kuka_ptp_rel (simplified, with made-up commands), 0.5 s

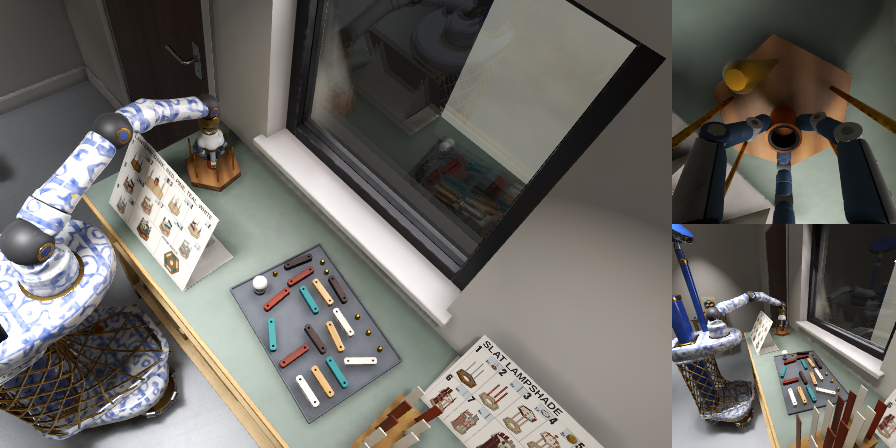R joints -21 67 -20 51 21 65 61, 673 132 66, 0 0 -100, 53 -85 0, 33, tips 0 -25 146, 21 12 145, -22 12 146. Torso joints 585. Base. Camera 64 -828 1423, 47 30 -83, 71 -69 15

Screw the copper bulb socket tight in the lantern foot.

PTP_REL {A1 -3.02, A2 1.39, A3 -7.59, A4 -0.21, A5 7.72, A6 1.55, A7 37.80}
GRIP(18.6)
SET_index({index_x -1.0, index_y 1.5, index_z 0.1})
SET_middle({middle_x -0.7, middle_y -2.0, middle_z 0.2})
